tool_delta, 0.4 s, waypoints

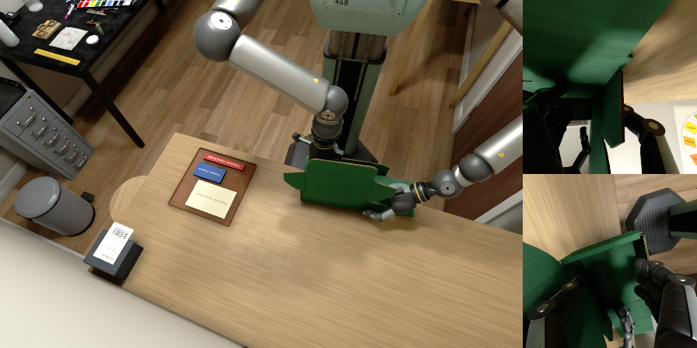R 104 847 468, -1 100 1, 46 0 89, 72, tips 0 -46 145, 23 44 146, 0 44 146, -23 44 147. L 240 916 356, -83 56 -5, 1 -7 -100, 52, tips 0 8 143, 23 -68 142, 0 -62 147, -23 -62 147. Base. Camera 1774, -8 88 47, 100 9 0

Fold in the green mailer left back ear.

R489499529500499471499t500500500i500500500m500500500r500500500 L510498505499501501499t500500500i500498500m500500500r500501499 B500500500
